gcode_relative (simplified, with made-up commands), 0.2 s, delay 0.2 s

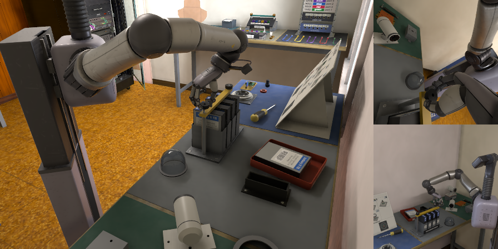R 400 -211 194, -1 0 -100, -100 -10 1, 20, tips 13 22 104, 21 54 106, 5 55 104, -8 36 47. Base. Camera 217 -936 554, 15 85 -50, 98 -19 -3

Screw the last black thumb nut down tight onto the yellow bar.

G91 G1 X0.0 Y0.0 Z0.0 A0.0 B0.0 C0.0 S5.0
